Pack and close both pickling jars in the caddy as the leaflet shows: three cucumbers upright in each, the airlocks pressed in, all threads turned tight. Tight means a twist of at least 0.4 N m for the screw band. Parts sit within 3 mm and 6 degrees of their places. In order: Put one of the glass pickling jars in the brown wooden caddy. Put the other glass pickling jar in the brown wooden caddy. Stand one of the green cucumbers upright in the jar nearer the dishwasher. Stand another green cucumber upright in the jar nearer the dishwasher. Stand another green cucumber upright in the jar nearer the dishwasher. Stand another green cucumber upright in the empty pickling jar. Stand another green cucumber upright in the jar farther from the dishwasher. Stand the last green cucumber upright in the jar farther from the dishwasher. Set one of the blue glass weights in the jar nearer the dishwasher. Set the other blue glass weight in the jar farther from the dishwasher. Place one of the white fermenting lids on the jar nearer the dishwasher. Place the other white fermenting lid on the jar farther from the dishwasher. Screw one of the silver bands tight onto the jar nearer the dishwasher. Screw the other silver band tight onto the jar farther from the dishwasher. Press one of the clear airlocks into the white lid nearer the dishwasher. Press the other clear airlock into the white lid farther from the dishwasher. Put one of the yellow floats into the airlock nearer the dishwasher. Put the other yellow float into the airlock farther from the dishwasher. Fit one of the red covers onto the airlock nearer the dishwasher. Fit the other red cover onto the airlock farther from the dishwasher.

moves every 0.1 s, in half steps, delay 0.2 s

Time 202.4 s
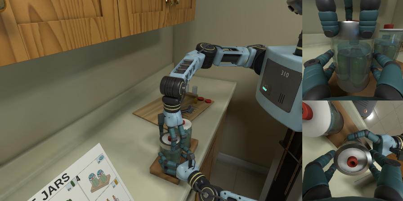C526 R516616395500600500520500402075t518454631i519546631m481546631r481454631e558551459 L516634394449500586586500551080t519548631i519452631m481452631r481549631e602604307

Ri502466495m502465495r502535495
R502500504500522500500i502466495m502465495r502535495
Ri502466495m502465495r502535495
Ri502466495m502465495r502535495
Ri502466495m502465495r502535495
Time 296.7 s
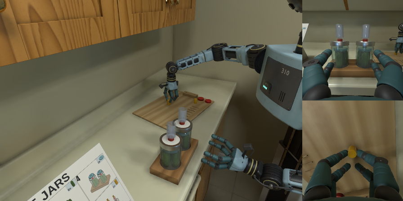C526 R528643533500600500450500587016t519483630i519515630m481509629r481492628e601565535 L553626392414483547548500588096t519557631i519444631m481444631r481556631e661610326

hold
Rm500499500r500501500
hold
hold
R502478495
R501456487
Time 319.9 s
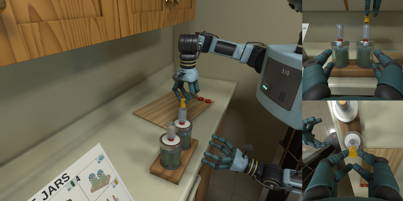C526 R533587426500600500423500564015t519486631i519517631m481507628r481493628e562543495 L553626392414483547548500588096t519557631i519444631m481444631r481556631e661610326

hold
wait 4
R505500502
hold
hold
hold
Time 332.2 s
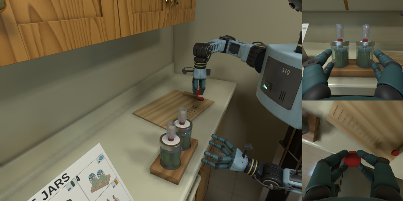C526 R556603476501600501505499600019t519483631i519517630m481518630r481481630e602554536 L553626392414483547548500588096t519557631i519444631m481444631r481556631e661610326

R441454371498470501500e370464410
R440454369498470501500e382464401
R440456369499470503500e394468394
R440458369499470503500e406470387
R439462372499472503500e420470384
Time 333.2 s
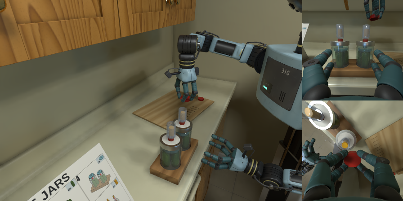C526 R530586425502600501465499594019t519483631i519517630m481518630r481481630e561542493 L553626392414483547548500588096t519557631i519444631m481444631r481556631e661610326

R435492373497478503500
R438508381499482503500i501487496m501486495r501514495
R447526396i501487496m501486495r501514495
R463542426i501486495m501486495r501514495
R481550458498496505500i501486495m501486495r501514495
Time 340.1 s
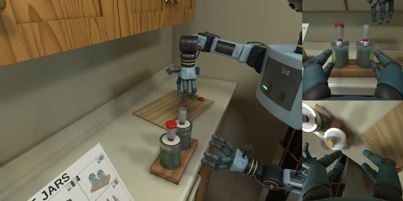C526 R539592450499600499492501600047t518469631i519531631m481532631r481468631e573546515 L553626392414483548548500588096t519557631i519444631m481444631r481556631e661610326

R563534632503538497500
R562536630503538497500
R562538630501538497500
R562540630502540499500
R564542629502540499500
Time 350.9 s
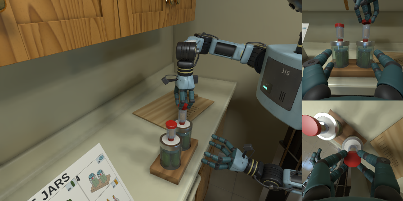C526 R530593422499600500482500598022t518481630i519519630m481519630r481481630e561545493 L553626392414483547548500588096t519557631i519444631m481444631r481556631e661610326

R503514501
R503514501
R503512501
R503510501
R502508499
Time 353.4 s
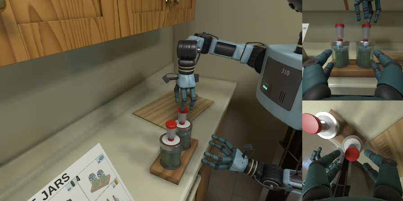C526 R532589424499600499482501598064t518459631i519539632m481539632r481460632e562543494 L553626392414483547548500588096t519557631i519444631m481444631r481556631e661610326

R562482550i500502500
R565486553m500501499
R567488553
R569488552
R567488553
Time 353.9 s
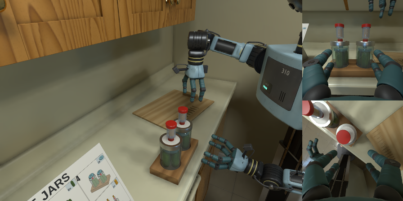C526 R543585433498600499482501598070t518457631i519543631m481542631r481457631e568542506 L553626392414483547548500588096t519557631i519444631m481444631r481556631e661610326

R567488553
R558490546
R547492537e532496537
R531494522
hold
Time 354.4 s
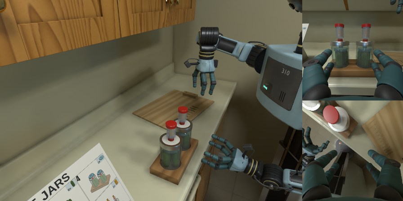C526 R555582443498600499482501598070t518457631i519543631m481543631r481457631e575542516 L553626392414483547548500588096t519557631i519444631m481444631r481556631e661610326

hold
hold
hold
hold
hold
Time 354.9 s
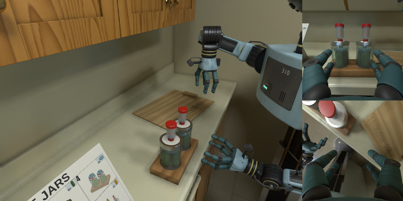C526 R557582444499600499482501598070t518457631i519543631m481543631r481457631e576542517 L553626392414483547548500588096t519557631i519444631m481444631r481556631e661610326

hold
hold
hold
R503500501
hold
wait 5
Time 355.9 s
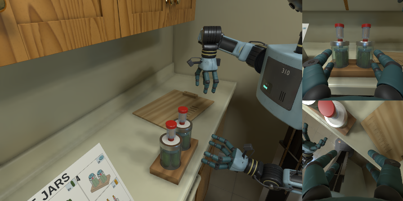C526 R557582445499600499482501598070t518457631i519543631m481543631r481457631e577542517 L553626392414483547548500588096t519557631i519444631m481444631r481556631e661610326

hold
hold
hold
hold
hold
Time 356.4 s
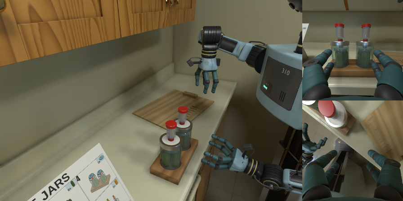C526 R557582445499600499482501598070t518457631i519543631m481543631r481457631e577542517 L553626392414483547548500588096t519557631i519444631m481444631r481556631e661610326

done
